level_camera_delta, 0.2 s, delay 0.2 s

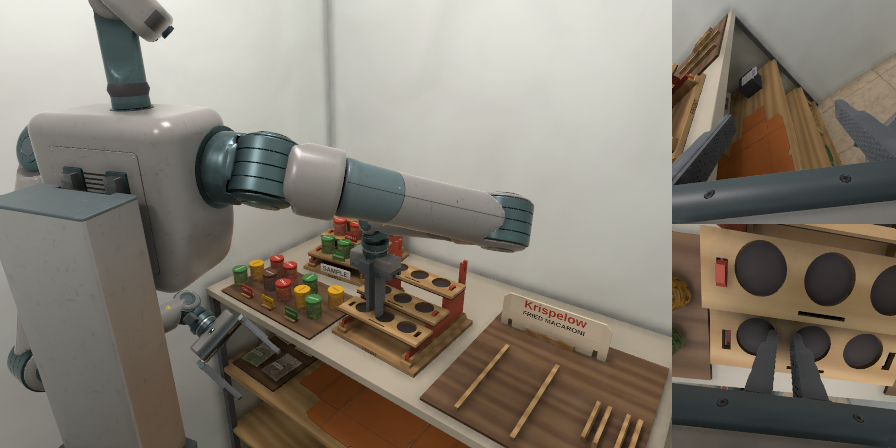R 85 662 1006, 0 100 0, 73 0 -68, 17. L -216 760 890, 77 44 -47, -64 50 -58, 128. Base. Camera 1629, -1 38 92, 100 2 0

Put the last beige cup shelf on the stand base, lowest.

R500511499500500500491 L500500500500500500500 B500500500
